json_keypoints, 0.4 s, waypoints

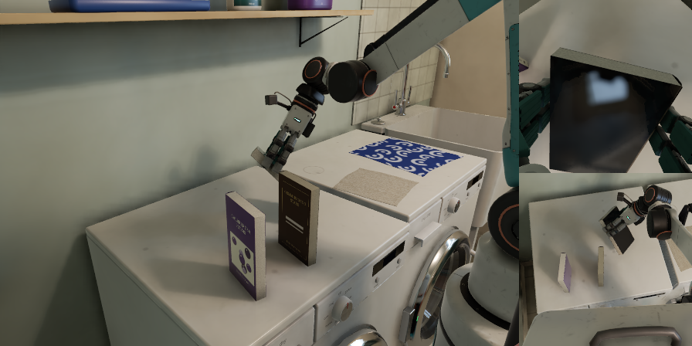R 586 84 140, 19 51 -84, 68 -68 -26, 111. Camera -45 719 495, 67 -63 -39, -69 -72 -1
{"arm": {"points": [563.3, 22.0, 240.1, 541.2, 128.3, 156.9, 631.0, 38.8, 122.4]}}

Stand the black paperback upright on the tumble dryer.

{"arm": {"points": [477.7, -45.0, 232.4, 456.9, 73.8, 173.6, 561.0, 19.4, 149.2]}}
